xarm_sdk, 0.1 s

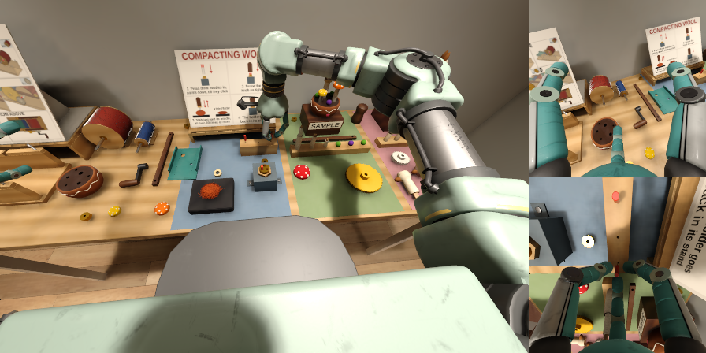R 560 -69 86, 0 0 -100, 86 -51 0, 18, tips 0 -17 146, 15 9 147, -15 8 147. L 384 480 271, 95 -24 -20, -16 -92 35, 142, tips 0 82 147, 71 -41 147, -71 -41 147. Base. Head -5 55. Camera 97 -4 498, 57 -5 -82, -9 -100 0
right.set_servo_cartesian([560.0, -69.3, 86.1, -179.9, -0.1, 59.4])
right.set_gripper_position(110)
right.move_thumb(0.0, -17.1, 146.2)
right.move_index(15.1, 8.8, 146.9)
right.move_middle(-14.8, 8.5, 146.8)
left.set_servo_cartesian([384.1, 479.7, 271.2, 119.0, -66.1, 48.9])
left.set_gripper_position(850)
left.move_thumb(0.0, 82.0, 146.6)
left.move_index(71.1, -41.0, 146.5)
left.move_middle(-71.1, -41.0, 146.5)
base.move(0.0, 0.0, 0.0)
head.move(-5.1, 54.8)

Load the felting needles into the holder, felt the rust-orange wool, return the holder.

right.set_servo_cartesian([559.9, -69.1, 86.2, -180.0, -0.1, 59.4])
right.set_gripper_position(95)
right.move_thumb(0.0, -15.1, 146.7)
right.move_index(12.5, 7.3, 147.0)
right.move_middle(-12.5, 7.0, 146.9)
left.set_servo_cartesian([384.1, 479.7, 271.2, 119.1, -66.1, 48.8])
base.move(0.0, -0.2, 0.0)
